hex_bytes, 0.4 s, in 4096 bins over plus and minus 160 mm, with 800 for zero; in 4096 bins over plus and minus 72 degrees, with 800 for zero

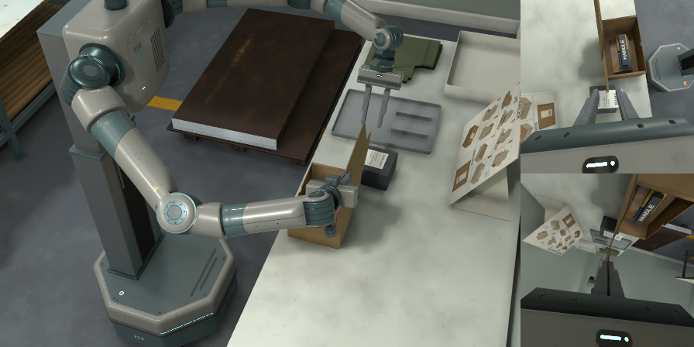R 191 1198 1174, 37 42 83, -93 14 34, 2. L 298 1238 1450, -14 93 -35, -94 -2 34, 39. Base. Camera 2290, -3 71 71, 100 4 0

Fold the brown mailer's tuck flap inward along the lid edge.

86A96682A9AA7F746AFA380B804802800800800B22800800800
